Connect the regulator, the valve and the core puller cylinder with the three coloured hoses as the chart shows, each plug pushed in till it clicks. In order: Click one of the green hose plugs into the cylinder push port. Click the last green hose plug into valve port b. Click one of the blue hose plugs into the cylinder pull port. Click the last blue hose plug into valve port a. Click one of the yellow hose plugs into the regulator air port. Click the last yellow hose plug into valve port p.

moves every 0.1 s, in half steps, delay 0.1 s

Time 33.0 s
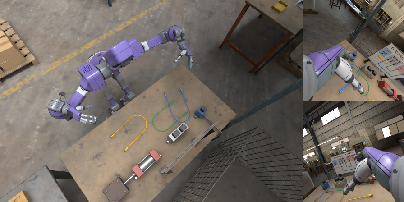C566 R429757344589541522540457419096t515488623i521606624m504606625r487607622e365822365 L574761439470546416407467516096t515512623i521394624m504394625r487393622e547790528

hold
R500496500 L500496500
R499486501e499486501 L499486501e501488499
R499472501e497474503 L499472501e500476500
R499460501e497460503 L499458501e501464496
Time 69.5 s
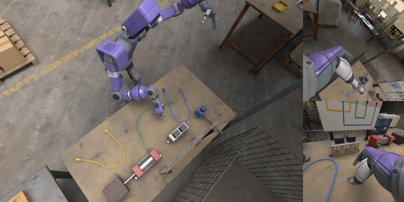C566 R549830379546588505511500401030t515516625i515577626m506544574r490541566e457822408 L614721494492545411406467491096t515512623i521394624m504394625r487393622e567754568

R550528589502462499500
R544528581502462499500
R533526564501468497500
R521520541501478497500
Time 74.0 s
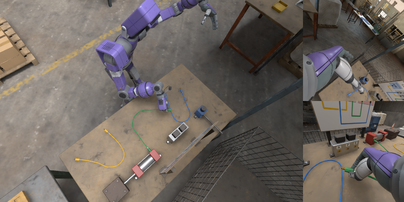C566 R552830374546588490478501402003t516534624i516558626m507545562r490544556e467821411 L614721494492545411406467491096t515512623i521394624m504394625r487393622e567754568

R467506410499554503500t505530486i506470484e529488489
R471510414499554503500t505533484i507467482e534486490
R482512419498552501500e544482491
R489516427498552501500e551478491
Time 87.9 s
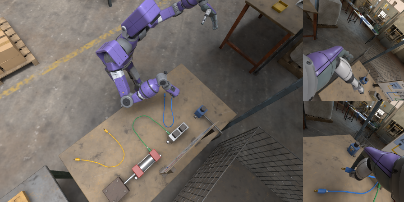C566 R558806397505600505589498455002t514534624i516558626m506545562r490543556e472799382 L614721494492545411406467491096t515512623i521394624m504394625r487393622e567754568

R424504411507548496500
R427504411506548494500
R427506411507548496500
R428506413507546496500t508532486i507468484
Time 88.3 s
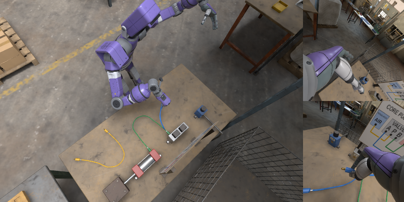C566 R542806379511599507569498428002t514534624i516558626m506545562r490543556e455799379 L614721494492545411406467491096t515512623i521394624m504394625r487393622e567754568

R428506413504546495500t507525490i505475488
R427508414504548495500t506521492i504479491m500501500e429490496
R428512413503548493500t503523492i504477491
R430514412502548492500t501521492i503479491
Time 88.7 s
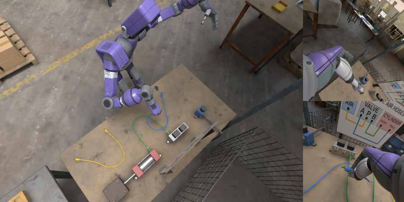C566 R527808361517598507541499409003t518534625i517558626m506545562r490543556e441798379 L614721494492545411406467491096t515512623i521394624m504394625r487393622e567754568

R432518415502548492500t500519493i501480492
R431520414501550490500t501523492i503477490
R433522412499550491500t502526490i505474488
R431522414499550491500t502530488i506471486
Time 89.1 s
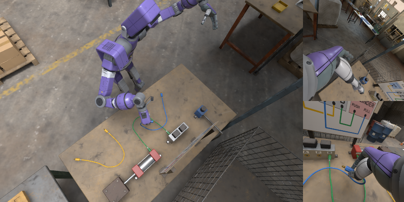C566 R513812343526597501507499400003t518533625i517558626m506546562r490543556e431798382 L614722494492545411406467491096t515512623i521394624m504394625r487393622e567754568

R434522414499548491500t503533485i505468483
R433524412499548491500t503535483i506465481e484504508
R436526415497548492500e492504505
R438530414497546492500e500506504
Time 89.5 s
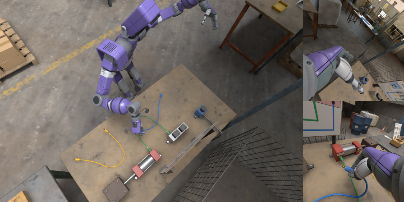C566 R499816325531595491474499404003t518534625i516558626m506546562r490543556e427799384 L614722494492545411406467491096t515512623i521394624m504394625r487393622e567754568

R440536413496544493500e508508505
R443538413496542493500e514506500
R445542414494542494500e521506496
R449542416494542494500e532504491
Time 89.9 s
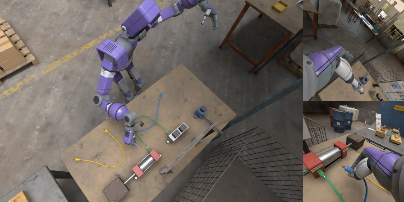C566 R487823306531593479445500416003t518534625i516558626m506546562r490543556e430801384 L614721494492545411406467491096t515512623i521394624m504394625r487393622e567754568

R461548416496540498500e551500484
R479550421499536498500e569492478
R497548436501530502500e572488476
R507536455499522503500t501534483i507465480e565488480
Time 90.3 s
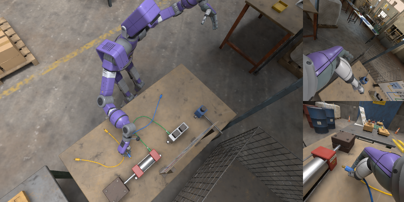C566 R479833289526592470424501435003t518534625i516558626m506546562r490543556e442799380 L614721494492545411406467491096t515512623i521394624m504394625r487393622e567754568

R509518477499510503500
hold
Rt501531486i507467483
R501502502t500524491i505474488
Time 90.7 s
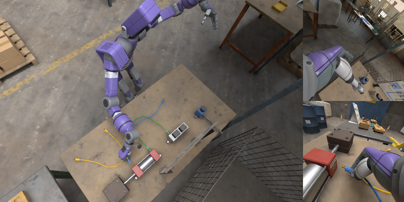C566 R480837285523592469420500440003t517534624i516558626m506546562r490543556e447798378 L614721494492545411406467491096t515512623i521394624m504394625r487393622e567754568

Rt498516495i503481493r500500499
hold
Rt499518494
Ri503482493r500500501
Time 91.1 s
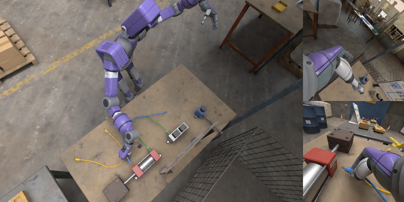C566 R480837285523592469420500440004t515533625i516558626m506546562r490543555e447798378 L614721494492545411406467491096t515512623i521394624m504394625r487393622e567754568

hold
R502500499
R506498491500496500500
R512498485501492502500
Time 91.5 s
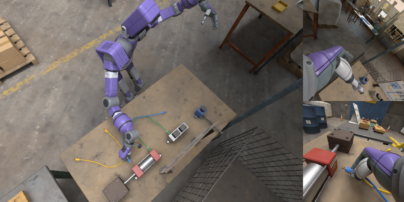C566 R481837284523592469421500439004t515533625i516558626m506546562r490543556e447798378 L614721494492545411406467491096t515512623i521394624m504394625r487393622e567754568

R513500483501492502500
R514500484503492501500
R513500487
R511498488
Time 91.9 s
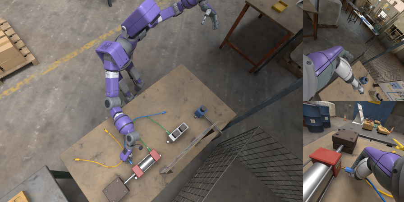C566 R483837281524593472424500435004t515533625i516558626m506546562r490543556e451796376 L614721494492545411406467491096t515512623i521394624m504394625r487393622e567754568

R510500489
R510500489
R510500489
R510498489
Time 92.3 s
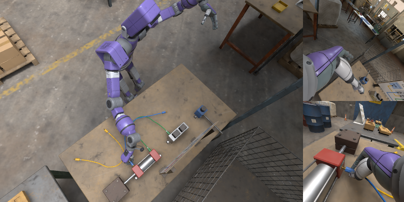C566 R485837279524593472424500435004t514533625i516558626m506546562r490543556e454794375 L614721494492545411406467491096t515512623i521394624m504394625r487393622e567754568

Rt503520493i504480492
R507500496497498499500t504523492i504476490
Rt505526490i505473487
R508500497499498498500t505529488i504470485
